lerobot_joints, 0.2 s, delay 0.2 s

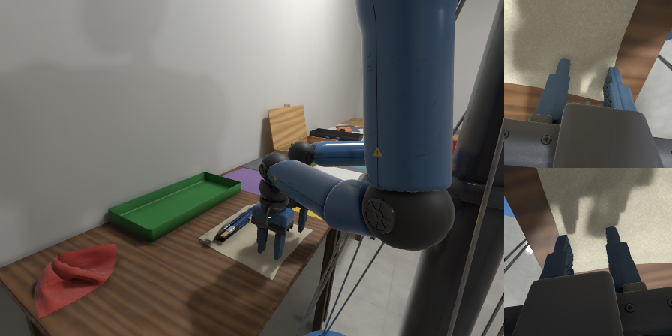R joints -42 -17 107 0 -89 -48, 260 -53 38, 0 0 -100, 100 0 0, 37. L joints -33 -22 110 0 -88 -57, 259 102 37, 0 0 -100, -100 0 0, 38. Torso joints 776. Base. Camera -2 626 456, 50 -80 -32, -84 -54 4
{"right_j1.pos": -42.0, "right_j2.pos": -17.5, "right_j3.pos": 106.6, "right_j4.pos": 0.0, "right_j5.pos": -89.4, "right_j6.pos": -48.2, "right_grip.pos": 39, "left_j1.pos": -32.6, "left_j2.pos": -22.4, "left_j3.pos": 110.0, "left_j4.pos": -0.2, "left_j5.pos": -87.6, "left_j6.pos": -57.3, "left_grip.pos": 40, "t1.pos": 776.1, "forward.pos": 0.0, "left.pos": 0.0, "turn_left.pos": 0.0}

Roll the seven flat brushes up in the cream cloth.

{"right_j1.pos": -43.2, "right_j2.pos": -17.9, "right_j3.pos": 103.6, "right_j4.pos": 0.1, "right_j5.pos": -85.9, "right_j6.pos": -47.0, "right_grip.pos": 39, "left_j1.pos": -33.4, "left_j2.pos": -23.0, "left_j3.pos": 107.0, "left_j4.pos": -0.2, "left_j5.pos": -84.0, "left_j6.pos": -56.4, "left_grip.pos": 40, "t1.pos": 776.1, "forward.pos": 0.0, "left.pos": 0.1, "turn_left.pos": 0.0}
